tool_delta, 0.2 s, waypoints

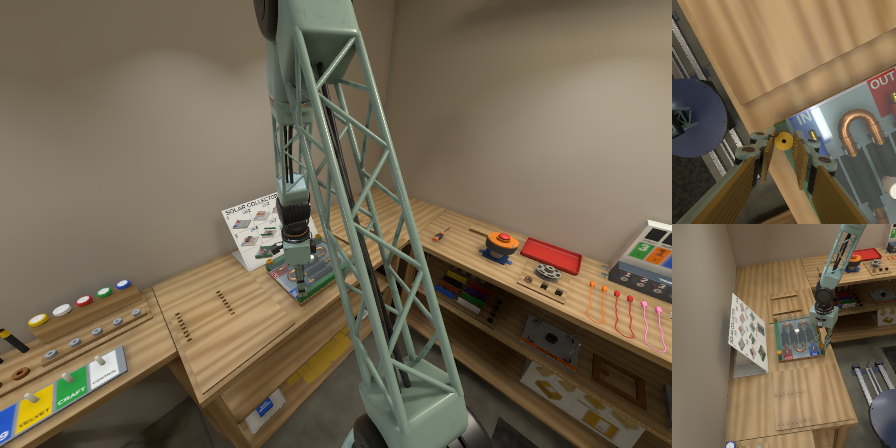R -129 668 610, 0 100 0, -18 0 98, 26. Base. Camera 759, 0 53 85, 100 0 0

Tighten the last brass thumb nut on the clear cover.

R500500500500500540474 B500500500
